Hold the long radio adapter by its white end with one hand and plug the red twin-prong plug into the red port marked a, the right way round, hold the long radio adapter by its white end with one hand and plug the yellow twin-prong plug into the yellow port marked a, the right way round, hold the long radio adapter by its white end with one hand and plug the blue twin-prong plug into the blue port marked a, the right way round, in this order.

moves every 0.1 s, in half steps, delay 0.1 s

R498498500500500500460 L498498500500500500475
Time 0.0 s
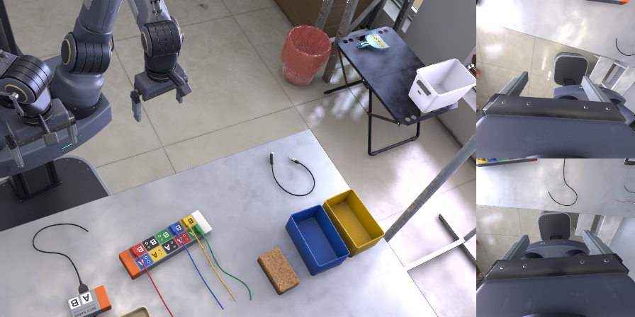C555 R431740405500600500420500440110e355678427 L488746448500600500420500440110e457681520

R498500500500500500460 L498500500
R502502500500500498460 L498500498498502500500
R504504497498500498500 L497502496496504501500
R505506497498500498460 L499504494496506501500
R511510494495500497460 L499508488494510499500
R516514490495500495460 L500512480490516500500
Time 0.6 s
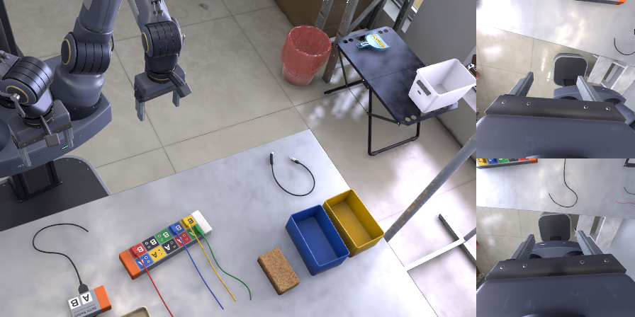C555 R433741404502600498420500440065e356678427 L488747447499600497417498444085e457681520

R522518487493500495460 L501518473486524501500
R527520482491500494473 L501522467484528501500
R533524481490500492500 L502524463482530502500
R534528478490500490500 L502524463480530502500
R538530476488500490500 L502524463480532502500
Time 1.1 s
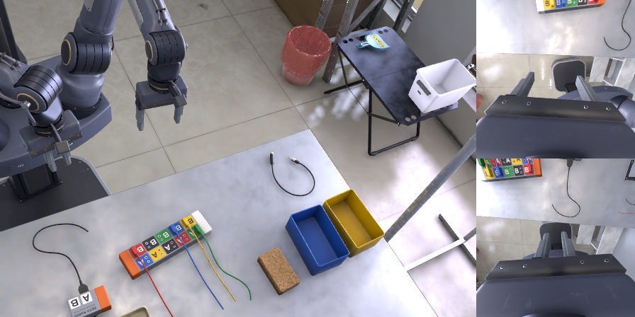C555 R440747399507599491420500440023e362679427 L489753438495598483406490467085e458681517

R542532475486500491500 L500524463480532502500
R542532475485500489500 L500524463480532504500
R540532475487500488500 L500524463480530504500
R540532475487500488500 L500524461480532502500
R542532475488500490500 L500524463480532502500
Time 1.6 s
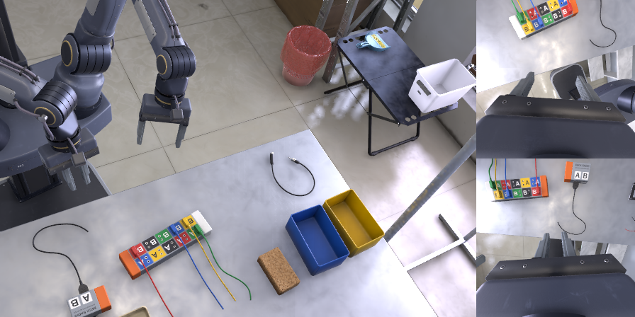C555 R451755393515597480420500440023e370680427 L490759429486594470402484494085e462682512

R542532475488500490500 L500524463480532502500
R541530473486500491500 L500524463480530502500
R540530475485500489500 L498522464480530502500
R542532475487500488500 L498522464480532502500
R540532475488500490500 L498522464480532502500
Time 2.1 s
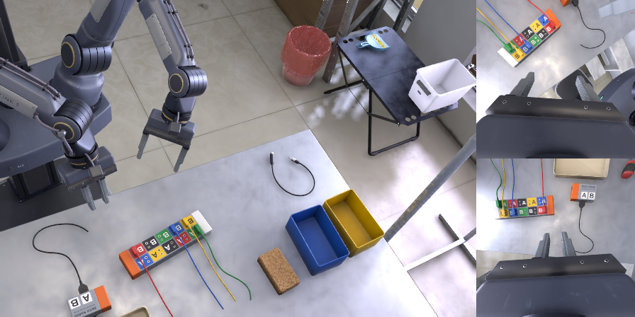C555 R462764386523592469420500440023e379683427 L490766419474588460405483525085e470685504

R541530473486500491500 L498524464480532502500
R542530475485500489500 L499524465480532502500
R540530475487500488500 L499524467480530502500
R538532476487500488500 L499522465480530502500
R534536477488500490500 L499522465480532502500
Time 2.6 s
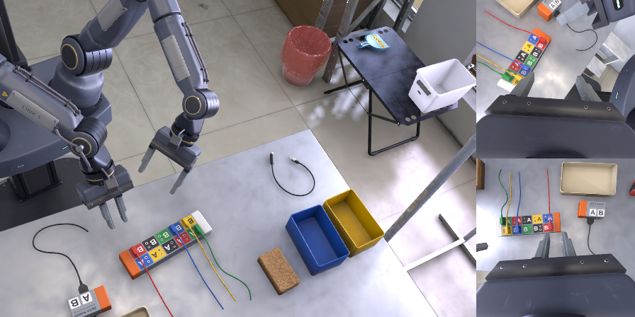C555 R473773379531586459420500440023e391688429 L490772409459579455417488554085e480692496

R528538480490500492500 L497522468480532502500
R519538486 L496522470480530504500
R512538489 L494524473482530504500
R506536491 L494526473482528502500
R503530493 L490536473486522501500
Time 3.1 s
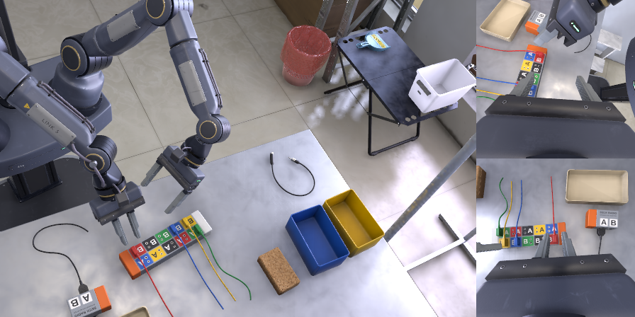C555 R480783375534582454420500440023e400693429 L490779401444570456436497576085e491702488

R499520496 L487548476
R498514498 L486548481
R498510498 L487536488
L491518496
hold
